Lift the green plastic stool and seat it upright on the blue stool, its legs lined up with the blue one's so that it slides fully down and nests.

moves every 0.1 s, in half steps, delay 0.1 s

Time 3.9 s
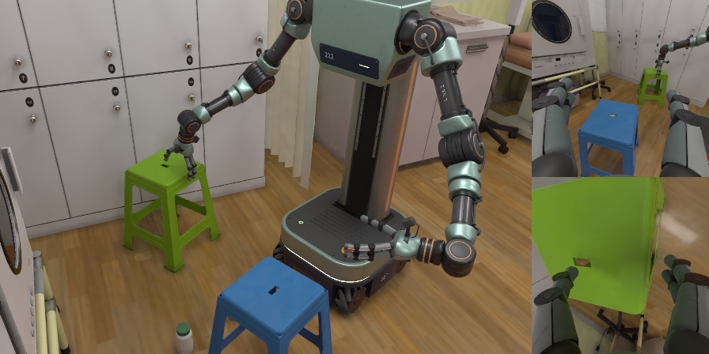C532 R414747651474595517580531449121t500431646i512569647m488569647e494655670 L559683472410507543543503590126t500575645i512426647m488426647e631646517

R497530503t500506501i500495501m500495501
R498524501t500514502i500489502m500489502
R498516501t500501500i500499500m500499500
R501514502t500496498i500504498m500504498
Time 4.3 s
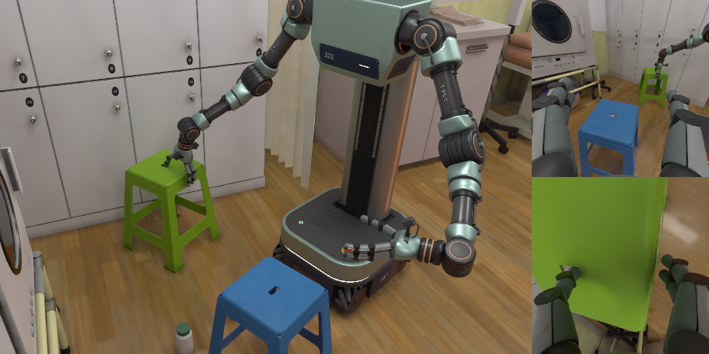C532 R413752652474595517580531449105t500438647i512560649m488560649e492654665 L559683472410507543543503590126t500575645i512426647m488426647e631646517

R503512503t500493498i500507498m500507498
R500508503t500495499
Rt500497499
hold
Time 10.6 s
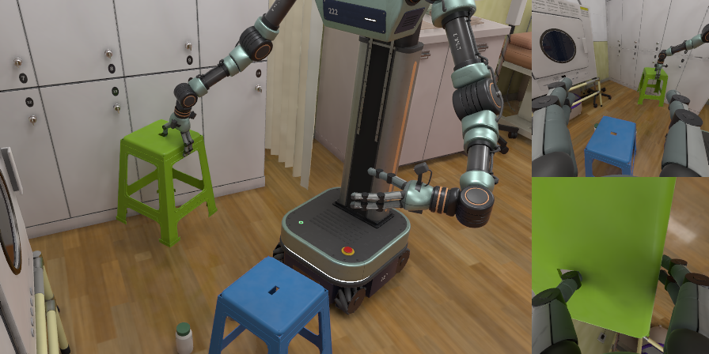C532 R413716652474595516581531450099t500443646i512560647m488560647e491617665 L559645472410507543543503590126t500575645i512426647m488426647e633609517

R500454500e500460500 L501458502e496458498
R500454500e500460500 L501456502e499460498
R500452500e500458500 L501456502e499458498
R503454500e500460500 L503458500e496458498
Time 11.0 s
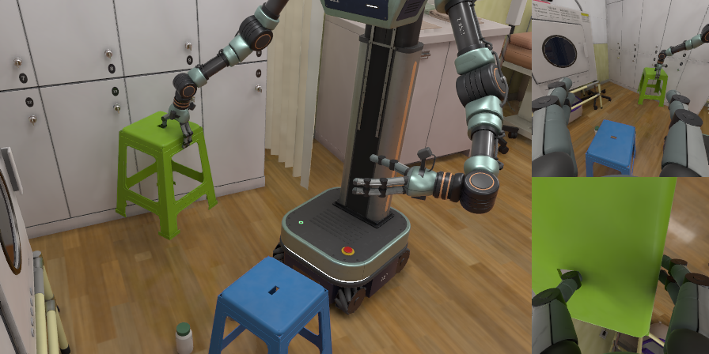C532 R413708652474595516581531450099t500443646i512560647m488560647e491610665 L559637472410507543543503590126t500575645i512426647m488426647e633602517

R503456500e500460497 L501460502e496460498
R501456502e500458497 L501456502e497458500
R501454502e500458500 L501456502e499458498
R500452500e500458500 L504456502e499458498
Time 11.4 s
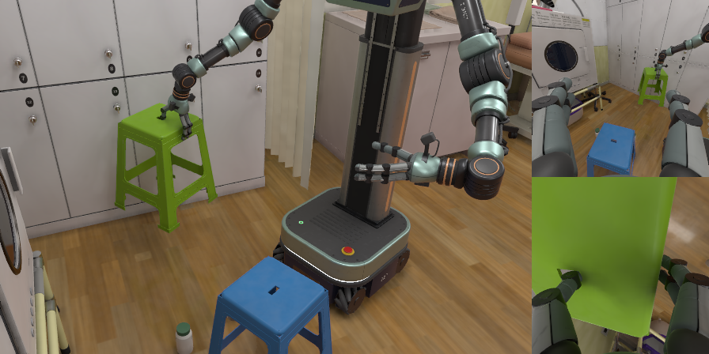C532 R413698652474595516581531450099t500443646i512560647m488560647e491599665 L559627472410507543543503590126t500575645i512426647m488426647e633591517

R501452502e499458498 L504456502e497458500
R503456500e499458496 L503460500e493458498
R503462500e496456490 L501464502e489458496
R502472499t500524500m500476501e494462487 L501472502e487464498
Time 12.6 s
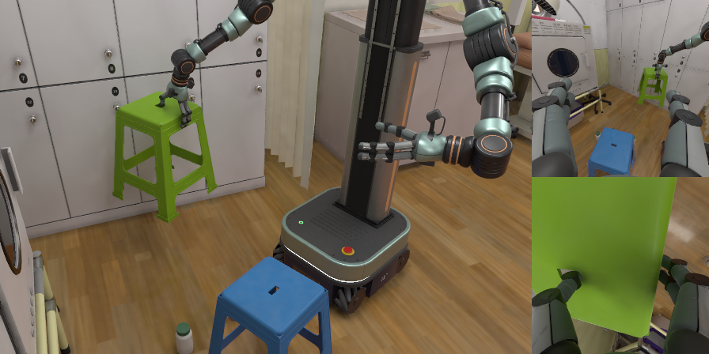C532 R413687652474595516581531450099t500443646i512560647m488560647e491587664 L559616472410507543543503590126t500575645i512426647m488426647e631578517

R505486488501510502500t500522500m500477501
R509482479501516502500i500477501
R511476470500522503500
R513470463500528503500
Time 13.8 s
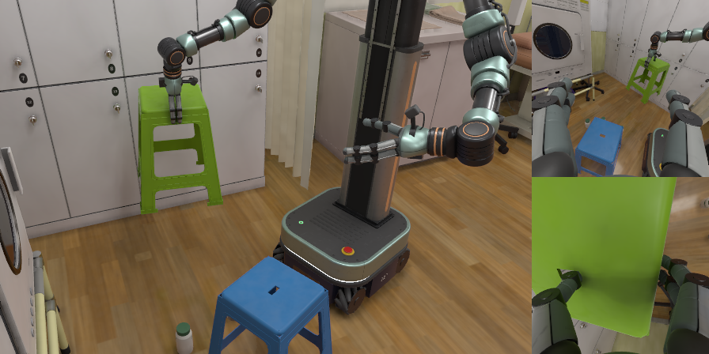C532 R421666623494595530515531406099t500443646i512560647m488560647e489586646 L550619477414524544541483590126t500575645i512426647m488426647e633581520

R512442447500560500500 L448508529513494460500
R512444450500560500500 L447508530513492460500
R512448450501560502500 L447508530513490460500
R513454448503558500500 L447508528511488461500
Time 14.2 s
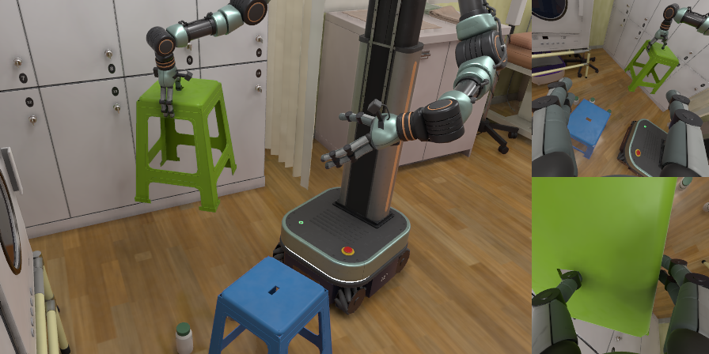C532 R423656613506595530478530407099t500443646i512560647m488560647e485582639 L539621483421543543530465589126t500575645i512426647m488426647e630583523

R517456446502558499500 L447508528510486460500
R518462442500560500500 L447510528510484460500
R521468439500560500500 L446508526508484461500
R524472434502560499500 L446510526507482459500
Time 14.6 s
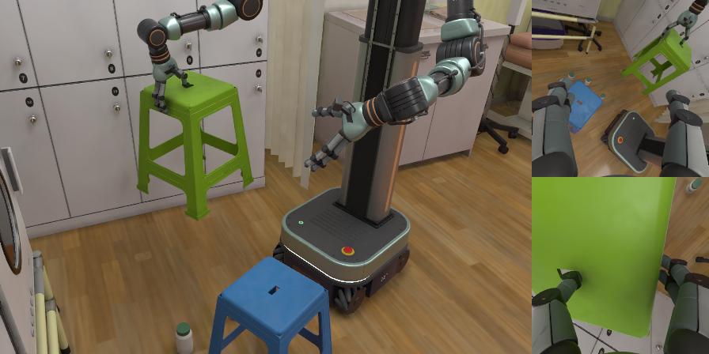C532 R428647598519595523435530430099t500443646i512560647m488560647e481575629 L526625489433563539505451587126t500575645i512426647m488426647e616588527

R527476431502560499500 L447510525506480461500
R531482426499560498500 L449510526504478462500
R534488423499560498500 L449510526504478462500
R540490418502560499500 L447510528504476462500
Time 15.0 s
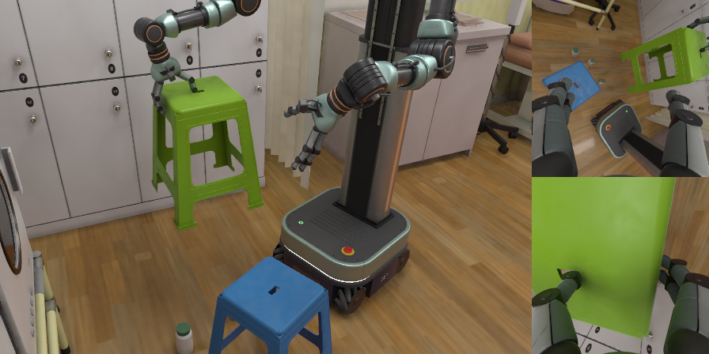C532 R434644582528595511411530465099t500443646i512560647m488560647e481571622 L514628494449579533476450583126t500575645i512426647m488426647e598588532

R543492418502560499500 L446510526503476463500
R545494418499558498500 L447512525500476463500
R551494416499560498500 L446510529498474464500
R554494419500558500500 L454506527497476469500
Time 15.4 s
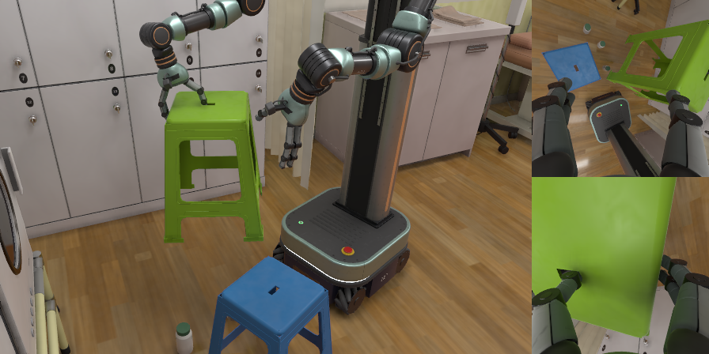C532 R444644563530595498405530508099t500443646i512560647m488560647e485571615 L502631499467590527448459575126t500575645i512426647m488426647e580584538

R558494420500558500500 L462502523496482474500
R556494425499554498500 L475500517496488483500
R555494429499550498500 L486500512495492488500
R553494436499544498500 L492500509498494494500
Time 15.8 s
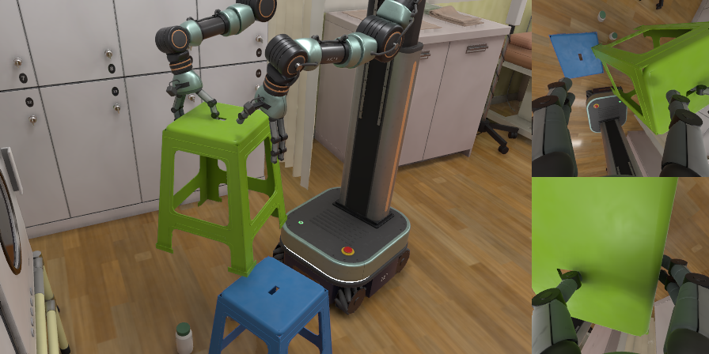C532 R456644545526596487416530545099t500443646i512560647m488560647e495575611 L495632502478595522435470570126t500575645i512426647m488426647e570579541

R546496444499538498500 L495498504500496497500
R536496456497530500500
R532494464496524498500
R525494473497518497500
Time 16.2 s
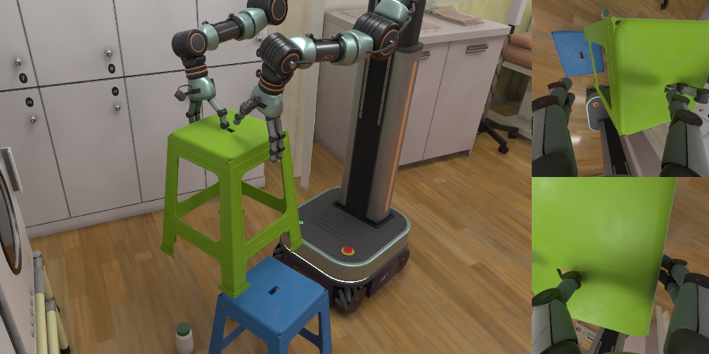C532 R464644534522595480429530564099t500443646i512560647m488560647e502577607 L494632503479595521433470568126t500575645i512426647m488426647e569578541

R520494480497514497500 L503498503
R512494489
R506494498497502500500
R500494503
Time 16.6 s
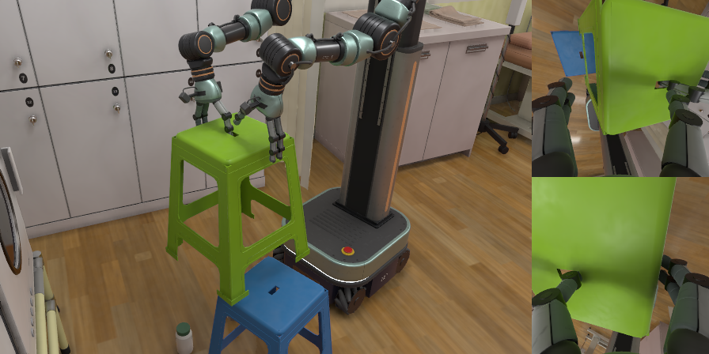C532 R467644531521595478434531568099t500443646i512560647m488560647e504577606 L494632503479595521433470568126t500575645i512426647m488426647e569578541

hold
hold
hold
R503494503 L503496503
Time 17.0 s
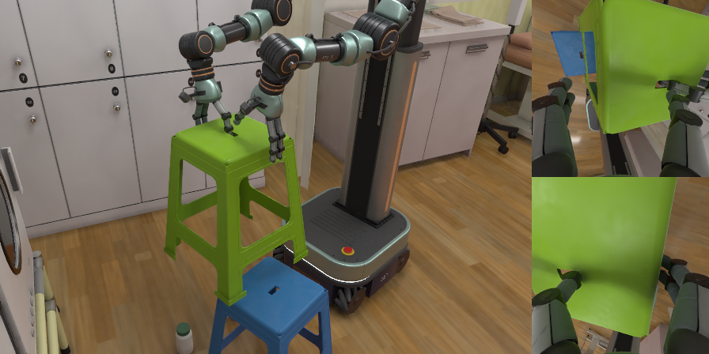C532 R467644531521595478433531568099t500443646i512560647m488560647e504577606 L494632503479595521433470568126t500575645i512426647m488426647e569578541

L504494505
R503494503
hold
hold
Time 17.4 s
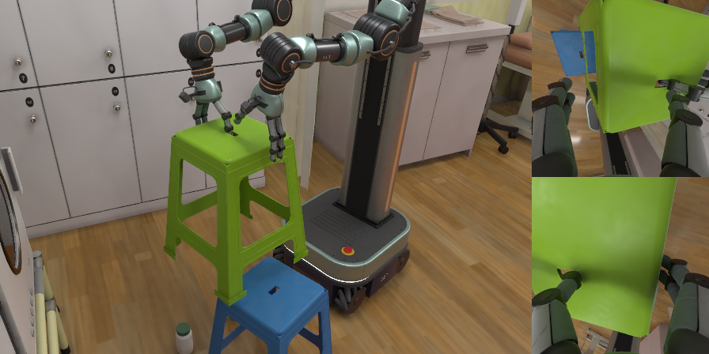C532 R467644532521595478433531568099t500443646i512560647m488560647e504577607 L495632503479595521433470568126t500575645i512426647m488426647e569578541

L497508508499500498500t500493500i500507500m500507500
Rt500523500i500475501m500476501 L491520514t500491501i500505501m500505501
L488526516498502501500t500490503i500507502m500507502
L489528515498502501500t500500499i500502499m500502499
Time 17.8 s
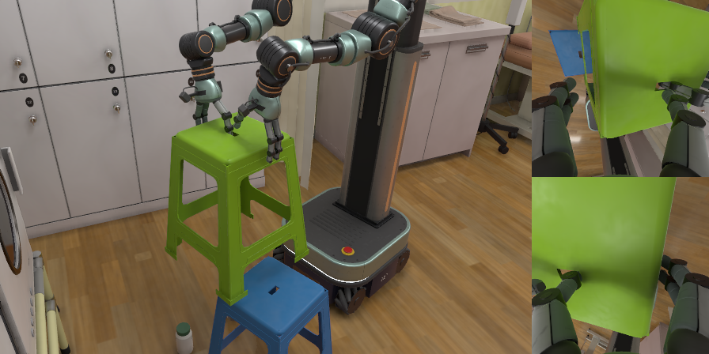C532 R467644532521595478433531568099t500443646i512560647m488560647e504577607 L492636505480596521434471569118t500567647i512432648m488432648e568578542

L495528512t500499499i500503499m500503499
L498524507
L500518506t500498499i500503499m500503499
L501514504t500494501i500506501m500506501
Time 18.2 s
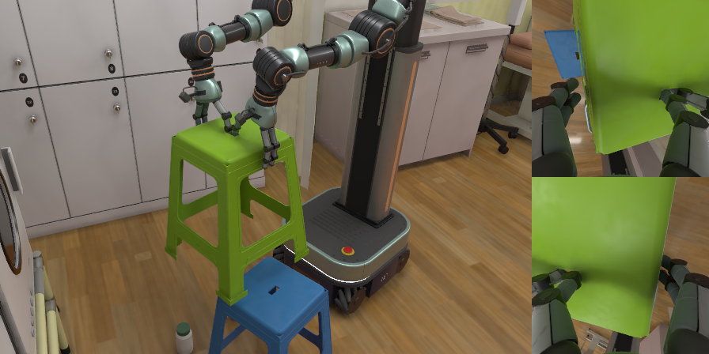C532 R467644532521595478433530568099t500443646i512560647m488560647e504577607 L491642507480596521434471569114t500566646i512435647m488435647e567577542

L501510504t500480503i500515503m500515503
L501508502t500472503i500521503m500521503
L503506500t500480503i500513502m500513502
L506504500t500504499i500493498m500493498
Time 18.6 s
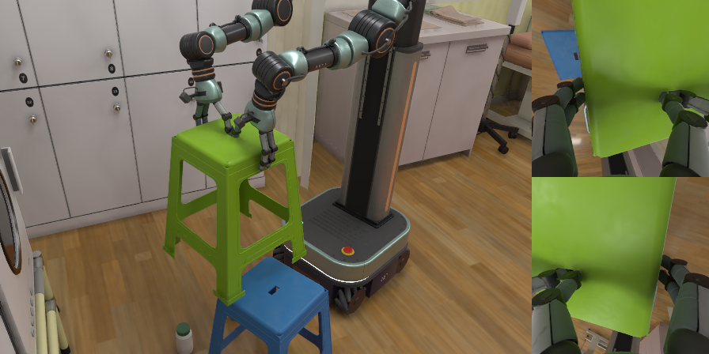C532 R467644532520596479433529569100t500443646i512560647m488560647e504577606 L490644507479596521434470569100t500561647i512443648m488443648e567577542

L506504500t500504498i500492497m500492497
Lt500504498i500492497m500492497
Li500497499m500497499
L503500503m500500501
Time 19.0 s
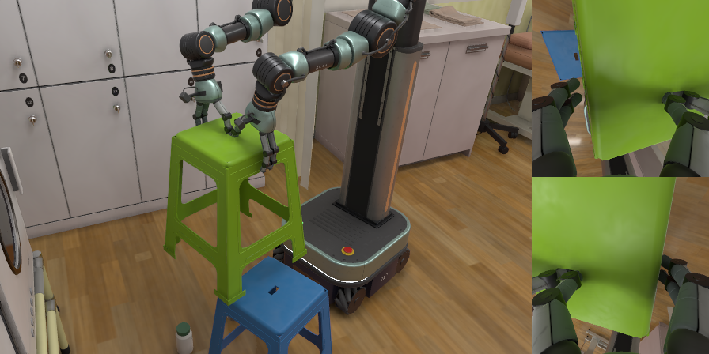C532 R467644532520596479433529568100t500443646i512560647m488560647e504577606 L491644507479596521434470569113t500566645i512436646m488436646e567577542

Lt500496501i500506501m500506501
L503500503t500497501i500507501
L503502503t500498501m500505500
L501502504t500499501i500505500m500505500
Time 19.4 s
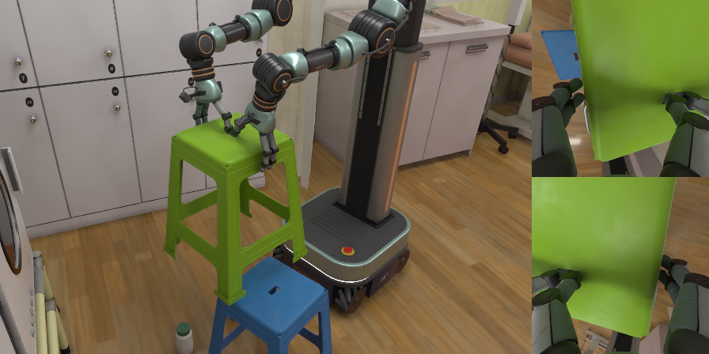C532 R467644532521595478433530568100t500443646i512560647m488560647e504577606 L491645507479596521434470569107t500566645i512442647m488441647e567577542

L501502504i500505500m500505500
L501502504t500498501i500501500m500501500
Lt500483502i500509501m500509501
L501502504t500468502i500520501m500520501
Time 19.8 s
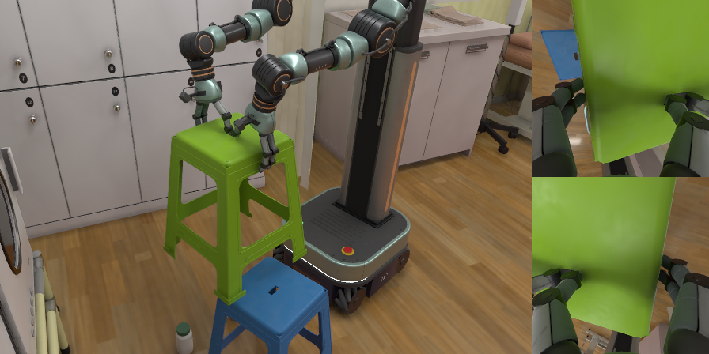C532 R467644532521595479433530568100t500443646i512560647m488560647e504577606 L491645507480596521434471569106t500566645i512443647m488443646e566577542

Lt500458499i500530500m500530500
Lt500461499i500531499m500531499
Lt500461498i500534498m500534498
Lt500463498i500535498
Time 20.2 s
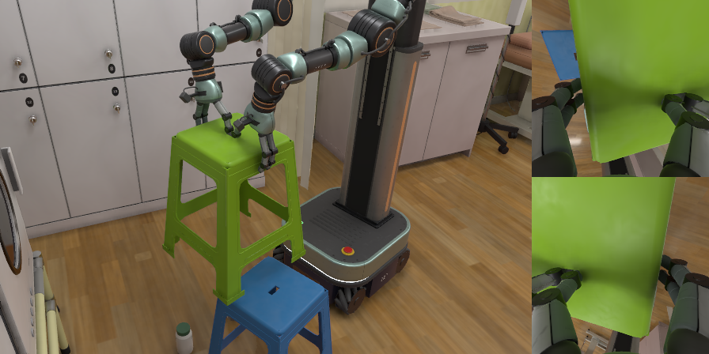C532 R467644531520596479433529568100t500443646i512560647m488560647e504577606 L490645507480596520434471570100t500559645i512443646m488443646e566576542

hold
hold
R501494504497500497500t500512501i500488501m500488501 L504498502t500466499i500532499m500532499
Rt500501500i500500501m500500501 L504494502t500468500i500531499m500531499
Rt500499500i500502500m500502500 Lt500469500i500530499m500530499
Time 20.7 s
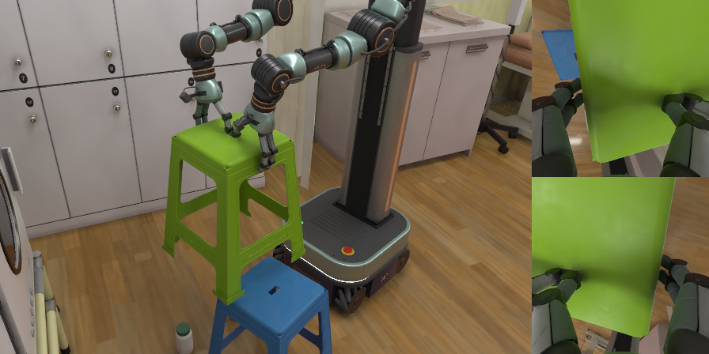C532 R467644531520596480433528569102t500442646i512561647m488561647e504577606 L490645507480596520434472569100t500560645i512443647m488443646e566576542

R500496506t500497500i500502500m500502500 L503492500
R498496507t500496500i500503500m500503500 Lt500470500i500529499m500529499
R498496507t500494500i500504500m500504500 L503492500
R498494507t500494500i500502500m500502500 L503492500
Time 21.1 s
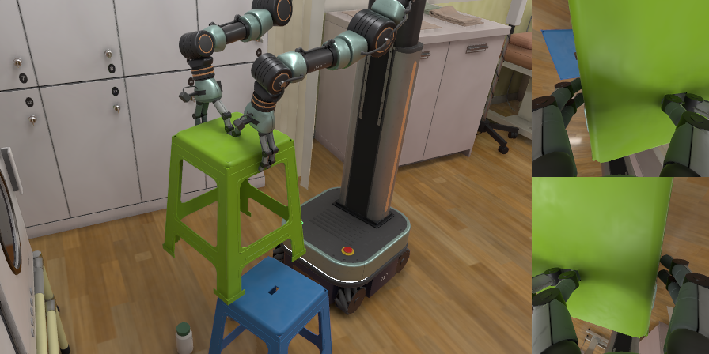C532 R467644532521595479433530568111t500437646i512565647m488565647e504577607 L490645507480596520434472569100t500560645i512443646m488443646e566577542

R500492506t500494499 Lt500471500
R501486504 L507494496
R500478506t500497499 L515496490500498500500m500528500
R498468507 L524496482
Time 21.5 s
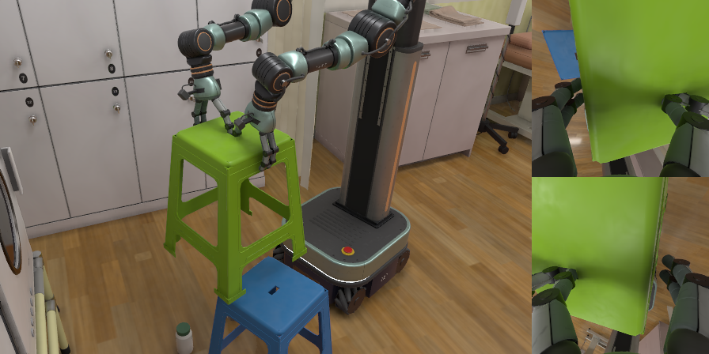C532 R466642532521595478433530568117t500431645i512565647m488565647e504577607 L491644506480596520434472569100t500560645i512443647m488443646e567577542

R497460508t500501500 L530496474501498502500
R498452510t500502501 L536494466501496502500
R498446513t500503501 L544496462501496502500
R497446527 L551494453501494502500
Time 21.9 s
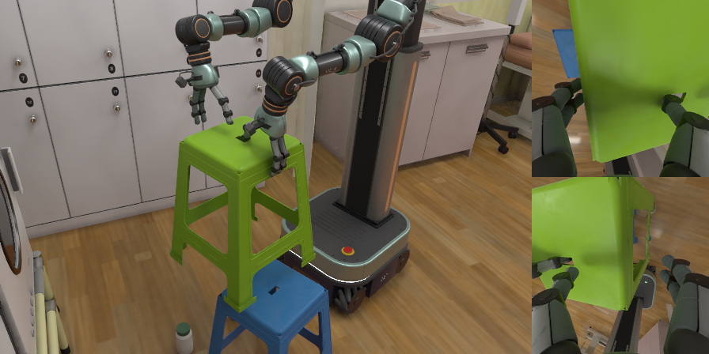C532 R465633534521595478433530568116t500432645i512565647m488565647e504578608 L498645500480596520432472568100t500560645i512443646m488443647e570579540

R497450545 L556496449501494502500
R500462564 L559496446501494502500
R501472574 L558494447501494502500
R501486565 L551494453
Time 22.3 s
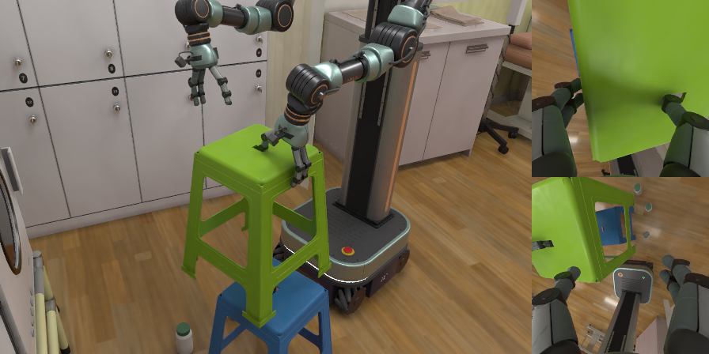C532 R464624545521595478434530568115t500433646i512565647m488565647e505583613 L510645488479596519429472564100t500560645i512443646m488443647e579581534

R502494548 L545496458501496502500
R502498527 L539496463501496502500
L533496471500496503500
L524496479
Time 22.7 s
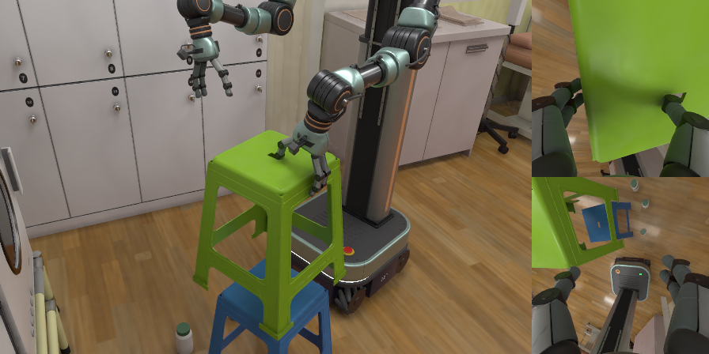C532 R464623553521595478433531568115t500433646i512565647m488565647e506587621 L520645479478596518427472562100t500560645i512443646m488443647e585581528

L518494487
L509492495
hold
hold
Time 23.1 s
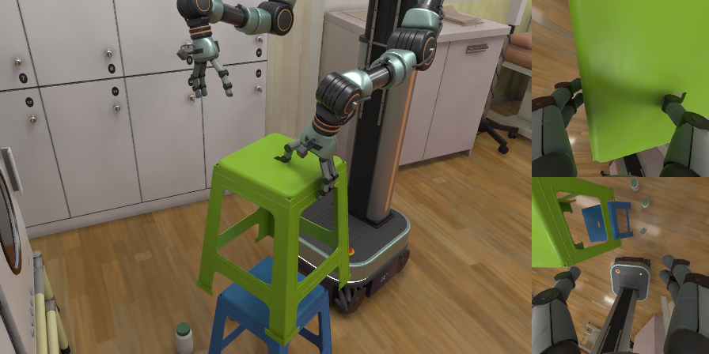C532 R464623553521595478433530568115t500433646i512565647m488565647e506587621 L523645477478596518427472562100t500560645i512443646m488443647e588581526

L501504502
L501516502
L500528503
L500536503
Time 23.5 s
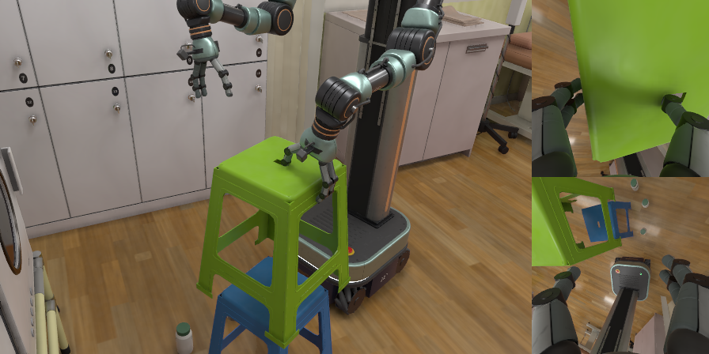C532 R464623553521595478433530568115t500433646i512565647m488565647e506587621 L523649477478596518427472562100t500560645i512443646m488443647e587581526

L500536503
L500530503
L500520503
L500512503
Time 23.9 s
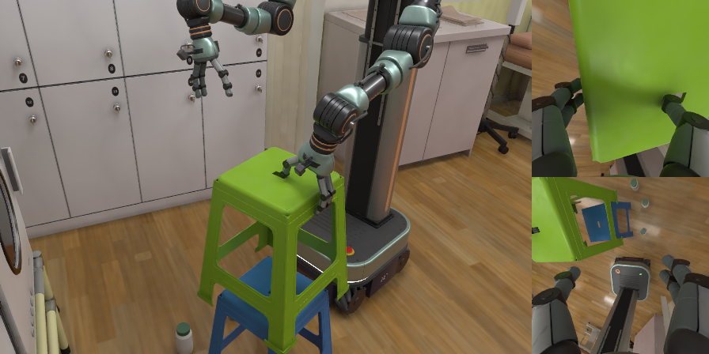C532 R464623553521595478433530568115t500433646i512565647m488565647e506587621 L522657477478596518427472562100t500560645i512443646m488443647e585579525

R503498503
hold
L503494503
hold
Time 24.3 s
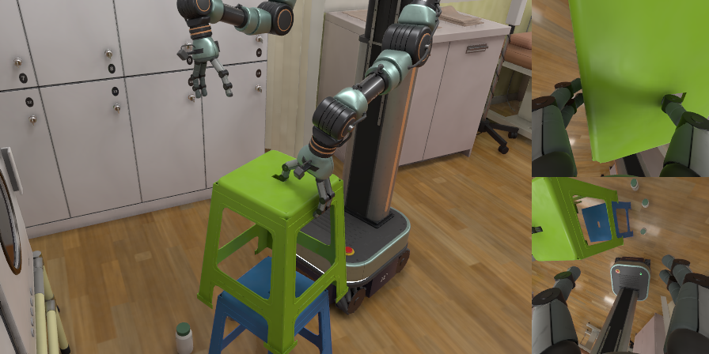C532 R464623553521595478433530568115t500433646i512565647m488565647e506587621 L522658477478596518427472562100t500560645i512443646m488443647e584579525

hold
hold
L501492502
hold
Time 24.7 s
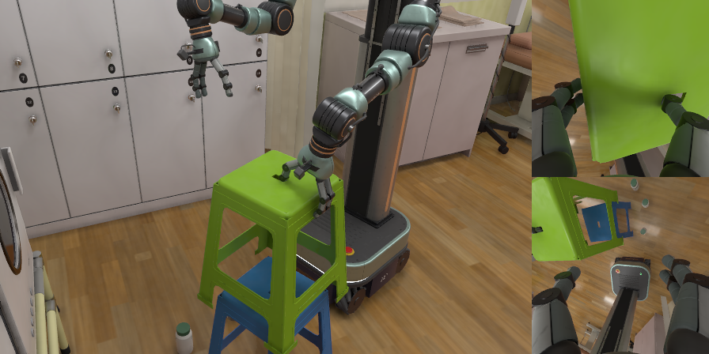C532 R464623553521595478433530568115t500433646i512565647m488565647e506587621 L522658477478596518427472562100t500560645i512443646m488443647e585579525

L501492502
hold
hold
hold
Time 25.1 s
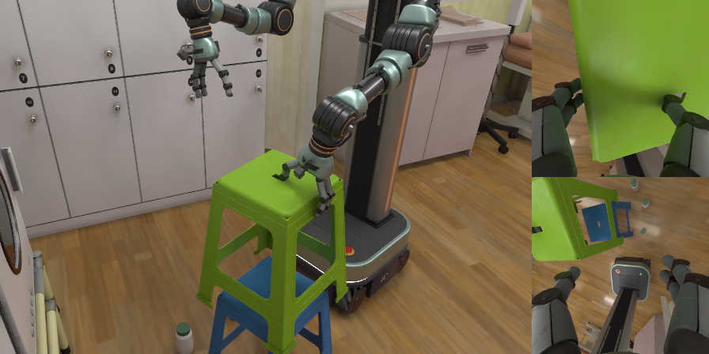C532 R464623553521595478433530568115t500433646i512565647m488565647e506587621 L522658477478596518427472562100t500560645i512443646m488443647e585579525

R500502503 L503498503
R500508503e497508500 L503504503e496504495
R503516503e497518500 L500512503e496514495
R503522503e497526497 L500518503e496524495
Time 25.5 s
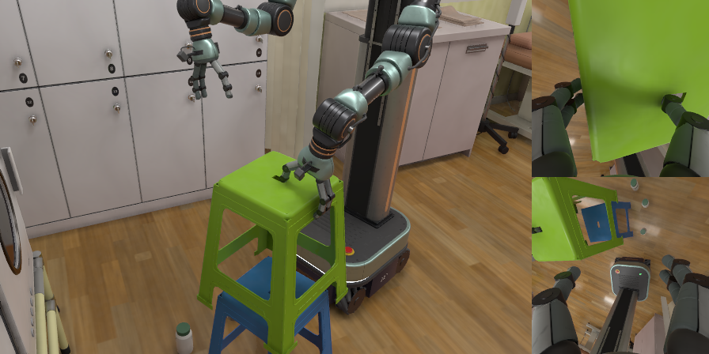C532 R464625553521595478433530568115t500433646i512565647m488565647e506589621 L522660477478596518427472562100t500560645i512443646m488443647e584581525

R501528502e497532497 L501524502e496528495
R501536502e496536498 L503532503e496534495
R501542502e497538500 L501540502e495532494
R501548502e498540501 L501546502e491530492
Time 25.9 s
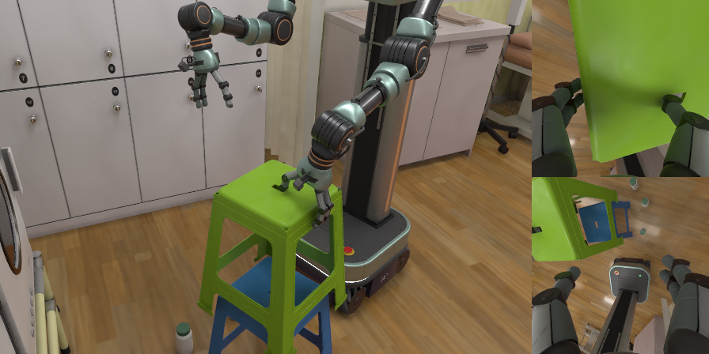C532 R464634553521595478434530568115t500433646i512565647m488565647e506597621 L522668477478596518427472562100t500560645i512443646m488443647e584588525

R501544502e497540500 L501540502e493532492
R500538503e497538500 L503534503e497536497
R501534502e497538500 L503530503e497536497
R503536503e497538500 L503534503e496536495
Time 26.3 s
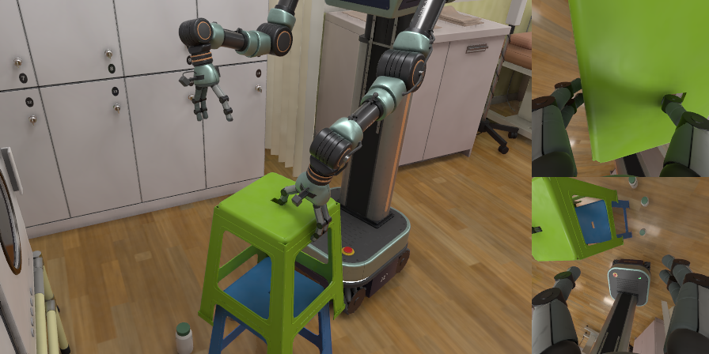C532 R464643553521595478434530568115t500433646i512565647m488565647e506606621 L522678477478596518427472562100t500560645i512443646m488443647e584597525

R503538503e497540500 L501534502e496534495
R501536502e496538498 L501532502e496534495
R501538502e496538498 L503534503e496536495
R501536502e496538498 L503534503e497536497
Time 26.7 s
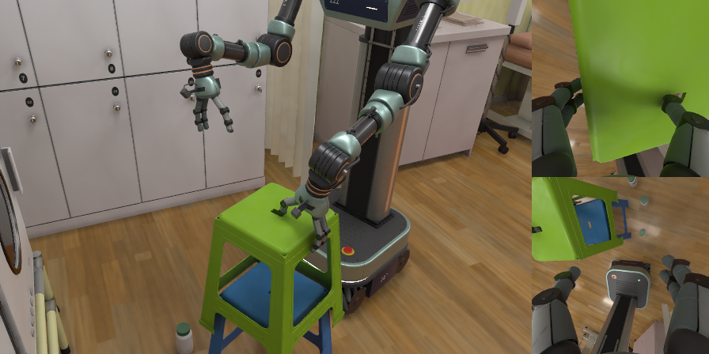C532 R464652553521595478434530568115t500433646i512565647m488565647e506614621 L522687477478596518427472562100t500560645i512443646m488443647e584605524

R501536502e496538498 L501532502e497536497
R501534502e496538498 L501532502e497536497
R501538502e497538500 L501534502e496534495
R500540503e497540500 L503536503e496536495
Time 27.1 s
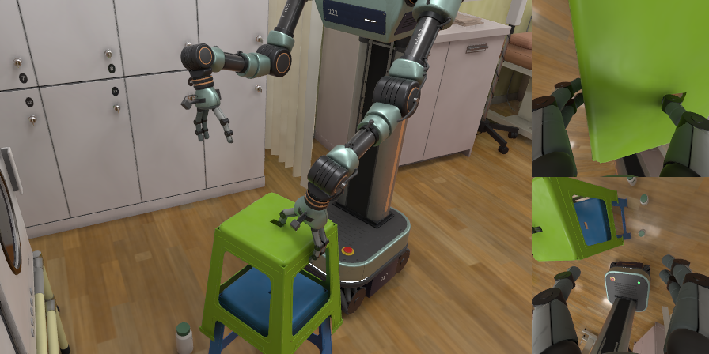C532 R464661553521595478434531568115t500433646i512565647m488565647e506623621 L522696477478596518427472562100t500560645i512443646m488443647e584614524

R500536503e497538500 L501532502e496536495
R501536502e497540500 L503534503e497536497
R501536502e499538498 L501532502e496536495
R501536502e497538500 L501532502e496536495
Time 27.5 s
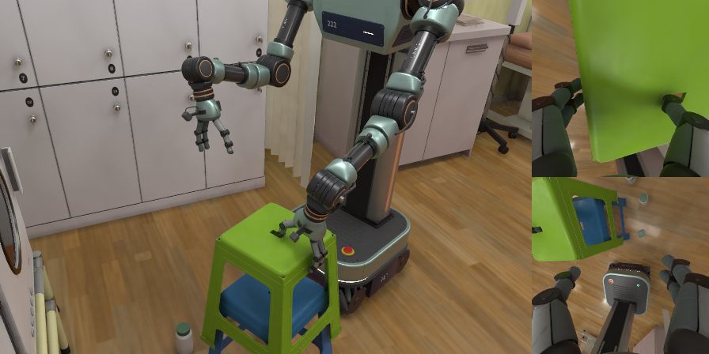C532 R464669553521595478434531568115t500433646i512565647m488565647e506632621 L522704477478596518427472562100t500560645i512443646m488443647e584623524

R501536502e497538500 L501532502e497536497
R501536502e497538500 L503532503e497536497
R501534502e497538500 L501532502e497534497
R501536502e497538500 L501534502e496534495
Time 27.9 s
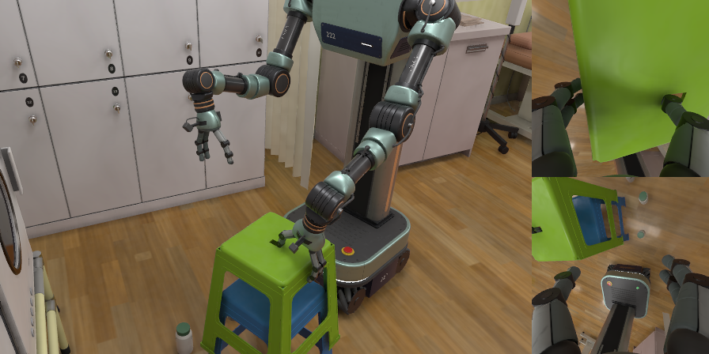C532 R464678553521595478434531568115t500433646i512565647m488565647e506640621 L522712477478596518427472562100t500560645i512443646m488443647e584631524

R501538502e497538500 L501534502e496536495
R501538502e497538500 L501534502e496536495
R501538502e497540500 L501536502e496536495
R501538502e497540500 L501536502e497536497
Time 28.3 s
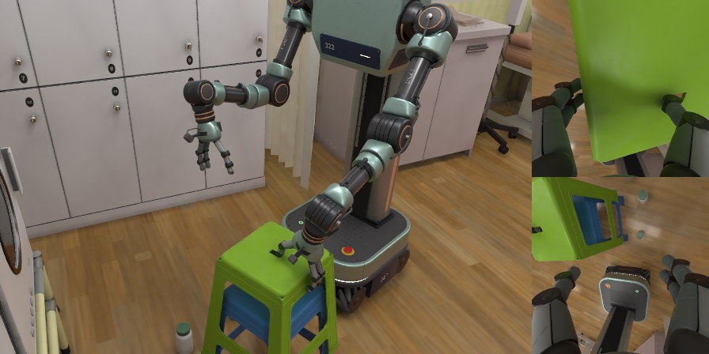C532 R464687553521595478434531568115t500433646i512565647m488565647e506649621 L522722477478596518427472562100t500560645i512443646m488443647e584640524

R501538502e497540500 L500532503e497536497
R500536503e497538500 L500530503e497536497
R500536503e497538500 L501532502e497536497
R501536502e497540500 L503536503e499538496
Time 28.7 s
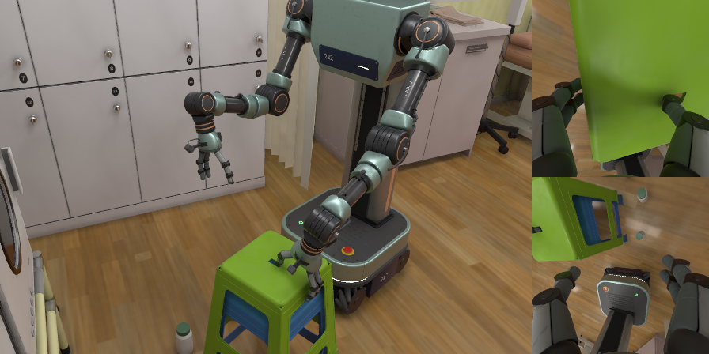C532 R464694553521595478434530568115t500433646i512565647m488565647e506656621 L522729477478596518427472562100t500560645i512443646m488443647e584646524

R501538502e499540498 L501534502e499536496
R501536502e499538498 L501532502e497536497
R501536502e497538500 L501532502e497536497
R501534502e497538500 L501532502e499536496
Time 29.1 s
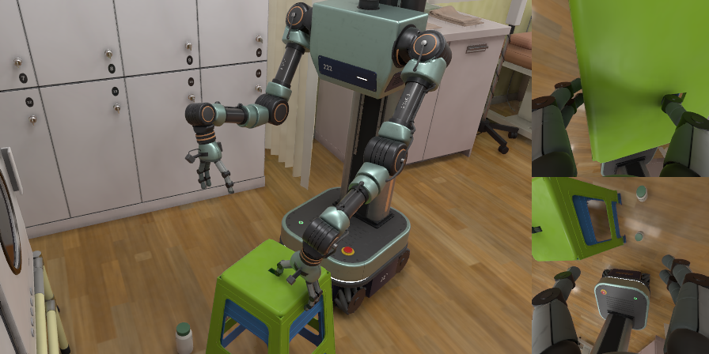C532 R464704553521595478433530568115t500433646i512565647m488565647e506666621 L522739477478596518427472562100t500560645i512443646m488443647e584657524

R501530502e496538498 L501528502e500540497
R500522500e496534498 L501518502e502536499
R501514502e496522498 L503510503e502524499
R501506502e497510500 L501502502e499508496
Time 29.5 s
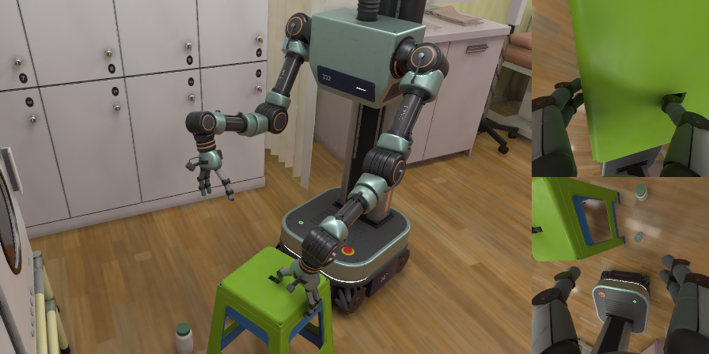C532 R464709553521595478433531568115t500433646i512565647m488565647e506674621 L522744477478596518427472562100t500560645i512443646m488443647e584665525

hold
hold
L501496502
hold
